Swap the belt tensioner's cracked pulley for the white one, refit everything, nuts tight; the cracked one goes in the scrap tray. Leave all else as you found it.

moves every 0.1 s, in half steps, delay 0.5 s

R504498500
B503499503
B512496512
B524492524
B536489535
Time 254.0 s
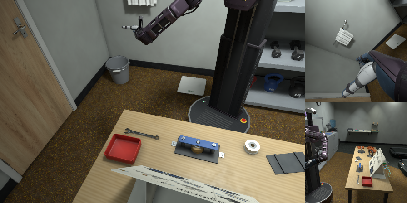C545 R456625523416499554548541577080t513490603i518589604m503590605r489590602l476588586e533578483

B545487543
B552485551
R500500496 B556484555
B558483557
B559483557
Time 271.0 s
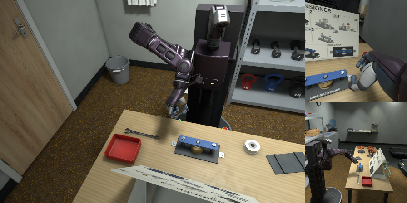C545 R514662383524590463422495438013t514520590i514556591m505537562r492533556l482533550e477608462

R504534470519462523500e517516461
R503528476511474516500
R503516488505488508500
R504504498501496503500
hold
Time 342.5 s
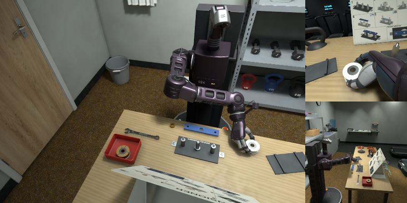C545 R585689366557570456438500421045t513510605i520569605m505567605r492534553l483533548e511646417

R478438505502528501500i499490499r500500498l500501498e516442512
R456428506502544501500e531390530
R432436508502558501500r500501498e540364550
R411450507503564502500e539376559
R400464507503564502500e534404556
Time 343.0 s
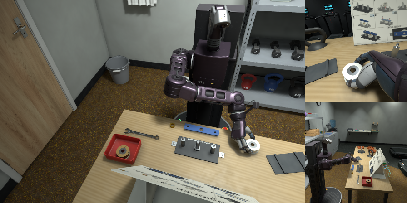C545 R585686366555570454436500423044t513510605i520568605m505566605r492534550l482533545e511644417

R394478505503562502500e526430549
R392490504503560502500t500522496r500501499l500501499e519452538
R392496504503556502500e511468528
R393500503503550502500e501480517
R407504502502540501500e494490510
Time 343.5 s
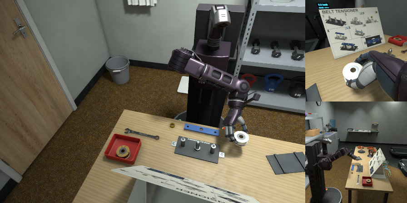C545 R565672367528571435408501462044t513510604i520568605m505566605r492535548l482534544e519616429

R428506503502530501500e491496504
R454506502501518503500e493500500
R480502502e497500501
hold
hold
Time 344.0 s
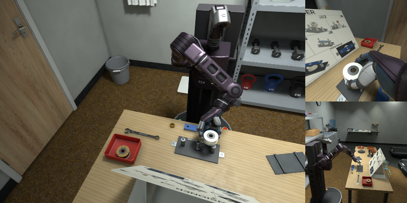C545 R537671368496573432400501506044t512510604i520568605m505566606r492536547l482535543e520608435

hold
hold
R500506500504500500500
R499512502506500501500
R499518502
R502522501
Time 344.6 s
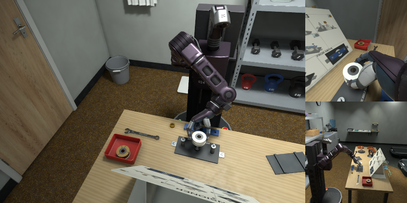C545 R531672368490573432401500514044t512510604i520568605m505566606r492536547l482535543e519608435

R502530501
R502538501
R502544501
R502540501e498526480
R501526503
R501508503
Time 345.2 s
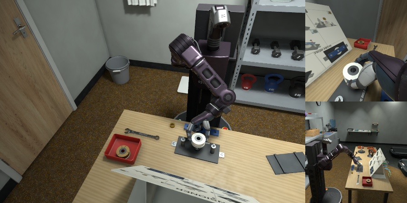C545 R531676368490575434401499514044t512510604i520568605m505566606r492536547l482535543e520610433

hold
hold
hold
Rt500511499i500495500m500493499
Rt501500500i500500501m500499500
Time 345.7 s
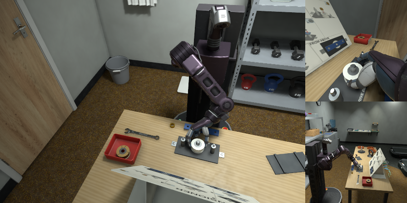C545 R530685368490575434401499514044t512510604i520568605m505566606r492536547l482535543e520615429

Rt500498500i500502500m500502500
Rt500496500i500504500m500504500
Rt500491499i500510499m500513499r500500501l500500501
Rt500490500r500499504l501498502
Rt500494500i500505500m500508500r500499503l500499504
R500500500t500499500m500504500r500498505l501498504
Rr500500503l500499504
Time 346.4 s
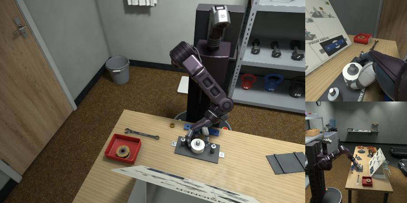C545 R531685368490575434401499514050t512507604i520571606m505568606r492536547l482535543e520615429

Ri500499500m500504500r500501503l500499503
R500490504t500501500r500500502l500500502
R501474510r500499502
R502460513m501504499l500500501e501470522
R502454515m501504499e504466528
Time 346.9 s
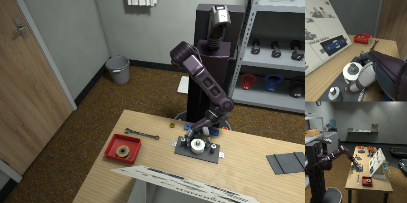C545 R531685368490575434401499514065t512500604i520579606m505576605r492534553l482533547e520615429

R501460517505492503500e491470527
R497478520512478507500m500499500e469482521
R491492527519464511500m500498500e468474530
R484500537524454515500m500497500e469464542
R481500542526450516500e460466546
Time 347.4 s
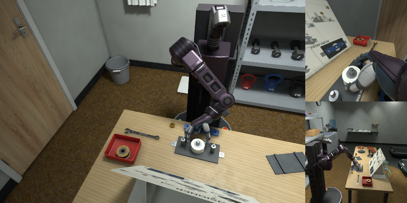C545 R531678370490575434401499514066t512500604i520578606m506580605r492534555l482533550e520610433

R477504545526450516500e445476544
R474506543526450516500e434486539
R473508540527450514500e414504534
R469510535527450514500e411512535
R467512531526450516500e410522536
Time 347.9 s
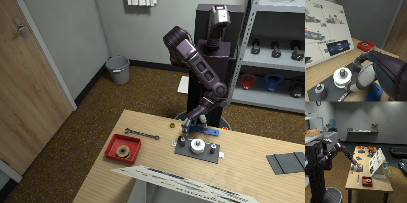C545 R528676379501585447403489480065t512500604i520578606m506578605r492534555l482533550e512602442

R463512529526448516500e410532536
R463514526526450516500e404546535
R458516526526450516500e410550536
R457518525526452516500e419556537
R463518526522458514500e430554534
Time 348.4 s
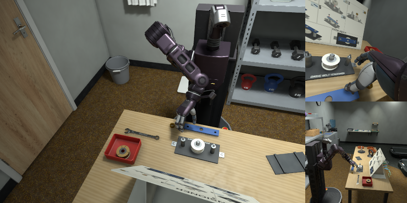C545 R521679389508595470424487436065t512500604i520578606m506578605r492534555l482533550e491603452

R468516525517466510500e448544531
R481510519510478506500e472524523
R494504510
hold
hold
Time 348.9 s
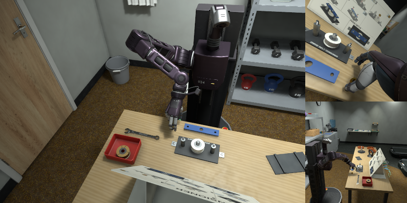C545 R510683397503600495460497408065t512500604i520578606m506578605r492534555l482533550e469616462

hold
hold
hold
hold
R501514498501500503500t500513500i500489499m500488500
R501526498
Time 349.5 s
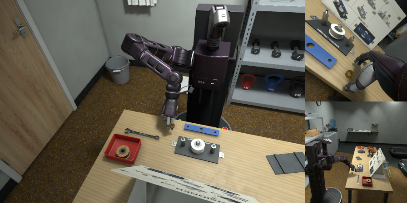C545 R507685400501600500469500405065t512500604i520578606m506578605r492534555l482533550e465619465

R501528498t500512500i500489500m500488500
R500520500t500501500i500499500m500499500e492520490
R502512501t501507499i499496500m500497499r500500499l501500499e491516495
R502504501t500503500i500496500m500497500r500500501l501500500
Rt500504500
Rt500505500i500497500m500497500r499500500
Rt500499500i499500500m500501500
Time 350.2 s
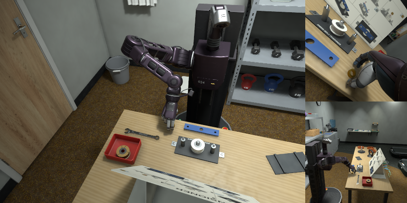C545 R507690400499600500469500405040t512513604i520566605m506566605r492534555l482533550e464622462

Rt501507499i499496500m500497500r500500499
Rt500498500i500499500m500500501r500500501
Ri501500500
hold
Ri500501500
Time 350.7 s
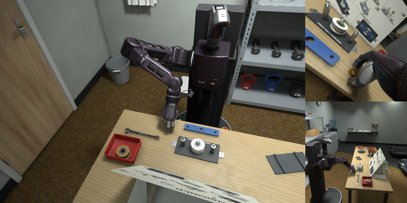C545 R507690400499600500469500405031t513518604i520562605m506562605r491534555l482533550e464623462

Rt500505500i500494500m500493499
Rt500511500i500488500m500487499
Rt500511500i500488500m500488500
Rt500509500i500495500m500495500
Rt500502499i499499499m499499499r500500499
Rt501507498i499498499m499498498r500500498l500500499
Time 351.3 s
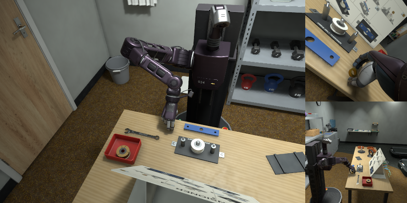C545 R507690400499600500469500405032t513517604i520562605m506562606r491534556l482533550e464623462

Rt501512496i499495498m499495497r500500497l500500498
Ri499494498
R502498501t501513497i499493498m500493498r500500497l501500498
R502490501t501512497l501501498
R504480498t500508498i499495499m500495499r500500498
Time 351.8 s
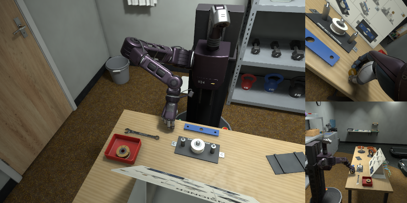C545 R507690400499600500469500405019t512522605i520554606m505554606r491534556l482533550e464623462

R513458487m500495498r500500498l500500498
R524438472r500500498l500500498
R540438450r500500498
R553452432
R562470421
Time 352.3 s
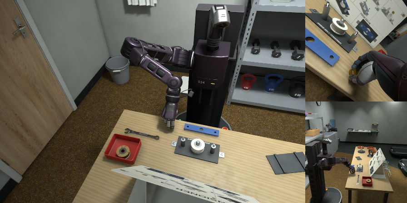C545 R507689400500600500469500405017t513523605i520553605m505554605r492534552l483533547e464622463

R562482421t501510498r500501499l500501499e567488433
R560488422t501511497m500495498e567494436
R558492425t501513497i499495499m500494498r500501499e564504441
R549494439t501513496i499494498r500501499l500501499e553508452
R536496456
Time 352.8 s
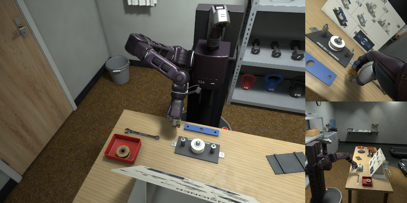C545 R515676387499600501469500405018t512523605i520553605m505553605r492533549l482533545e476615452

R518498478r500501499
Rt500510498i499495499
R502500501t500508498i500496499m500495498
hold
Rt501509498
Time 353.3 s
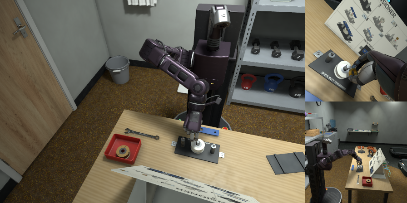C545 R529673369499600501469501405017t513523604i520553606m505554605r492535548l482535543e491615438

R502498501
hold
hold
R503504499499500502500
R504508500498500503500
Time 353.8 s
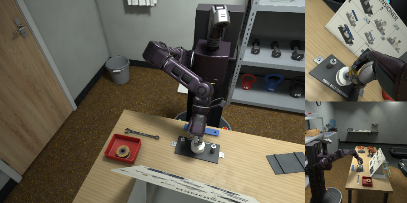C545 R531674367499600500469500405018t512523604i520553605m506554605r492535547l482535543e492616438

R504516500
R502520501
R502526501
R502524501
R503516502
hold
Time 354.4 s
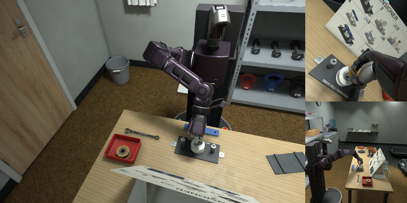C545 R531675367498600499469499405018t512522604i521553605m506554605r492535547l482535543e492616437

hold
R502498501
hold
hold
Rt501505499i499498499m500497499
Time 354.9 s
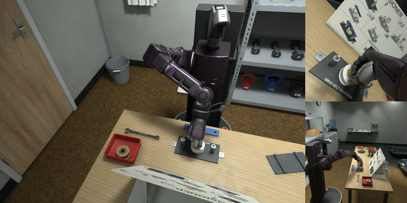C545 R531680367498600499469499405018t512522604i521553605m506553605r492535547l482535543e492618436

Rt500501500i500499500m500499500
Rt500498500i500502500m500502500
Rt500496500i500504500m500505500
Rt500490500i500513500m500512500r500500501l500500501
Rm500511500r500499504l500500503
Rt500495500r500499503l500499503
Ri499502500m500502500r500499505l501498505
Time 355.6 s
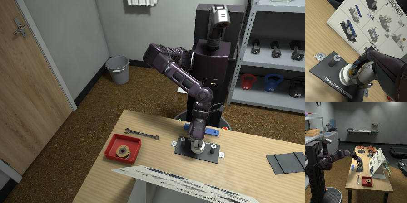C545 R531680367498600499469499405019t512522605i521553606m506554606r492535547l482535543e492618436

Rr500499504l500499503
Rr500499504
R502488501l500500501
R502470501l501499502
R505462510
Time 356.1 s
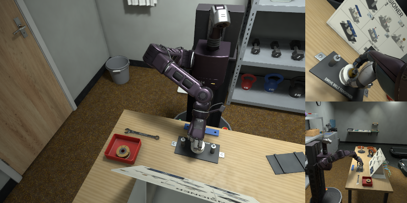C545 R531680367498600499469499405041t512513605i521566606m506566606r492535551l482534546e492618436

R512466531
R519486554501500498500
R525508574e493476526
R528530581501500498500e496480521
R527544578501500498500e500490512
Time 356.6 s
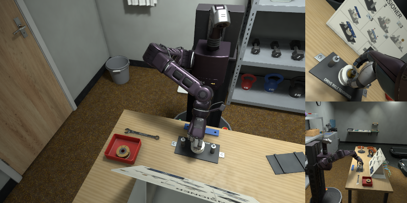C545 R531676367498600499469499405040t512513605i520565606m506566606r492533555l482533549e492616437

R522546560e502498501
R517542545
R509528527
R504514512
hold
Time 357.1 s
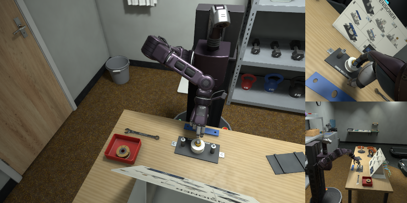C545 R536677383499600499469499405040t512513605i520565606m506566606r492533555l483533550e491611443

hold
hold
hold
R504512500501502498500
R504522500
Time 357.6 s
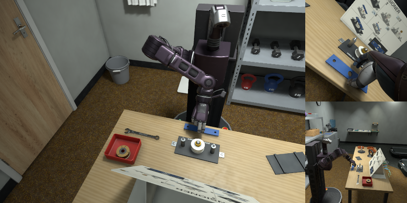C545 R539685391500600500469500405040t512513605i520565606m506566606r492533555l483533550e491612442

R504524500
R503520499
hold
R502504501
R502500501
hold
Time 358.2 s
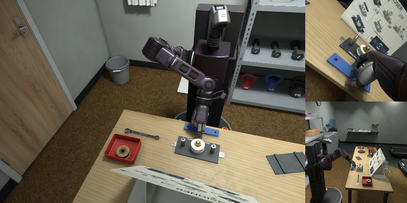C545 R539689391501600500468500405040t512513605i520565606m506566606r492533555l483533550e492614440

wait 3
Rt500512500i500487500m499487500
hold
Rt500509500i500494500m500491500
Rt501506498i500499498m500499498
Rt502514496i499496498m500497497r500500498l500500498
Rt502519494i499492497m499493496
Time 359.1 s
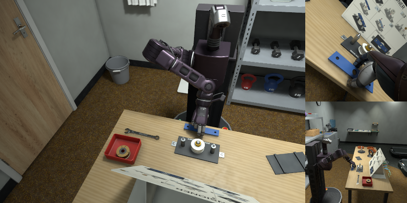C545 R540690391501600500468500405040t512513605i520565606m506566606r492533555l483533550e492614439

R502494501r500500497
R502486501t501518495i499489497m500490496l501500498
R502468497m500490497r500500498
R499444490r500500498l501500498
R492432471
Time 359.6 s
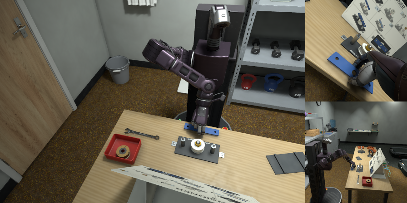C545 R539690391501600500468500405028t513519604i520559605m505560606r492533554l482533549e492614439

R483434447i499490498r500500498l500500498e497488512
R477450427e502502497
R474472416r500500498l500500498e504516482
R477490423499498502500
R482498437
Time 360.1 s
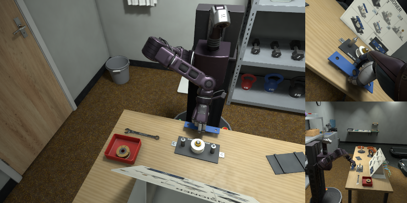C545 R539682389501600500468500405027t512519604i520559605m505559605r492533551l483533546e491611443

R489502460
Rr499501499l500501500
hold
hold
hold
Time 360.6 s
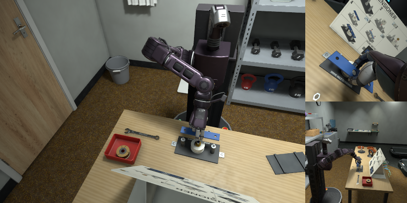C545 R532673370500600501469501405027t512520604i520559605m505559605r492533549l483533544e492615439

R502498501r500501499l500501499
hold
hold
R503502499500502500500
R503508499
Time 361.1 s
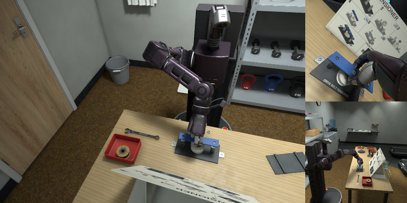C545 R531674367500600500469500405027t512520604i520559605m505559605r492534548l482534543e492616438

R504514500r500501500
R503516502499500502500
R502516501
R502516501
hold
R503502502
hold
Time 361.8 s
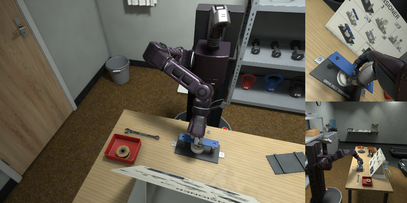C545 R531676367500600500468500405027t512520604i520559605m505559605r492535547l482535543e492617437

hold
R502498501
hold
hold
Rt501509498i499495499m500495498
